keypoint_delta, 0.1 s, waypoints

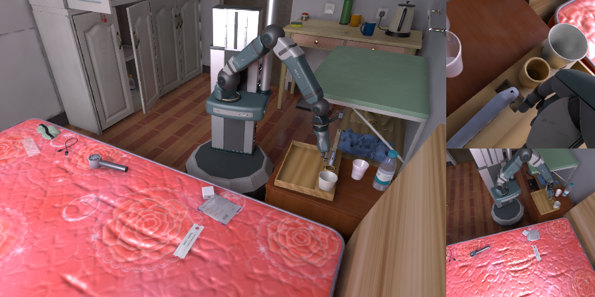R 476 804 1131, 30 84 46, -11 51 -85, 42, tips 15 8 125, 15 86 126, 6 43 73. Base. Camera 906, 0 57 82, 100 -1 0

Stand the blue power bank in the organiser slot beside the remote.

R501488500478508502495505489t500500500i500500500m500500501 B500500500
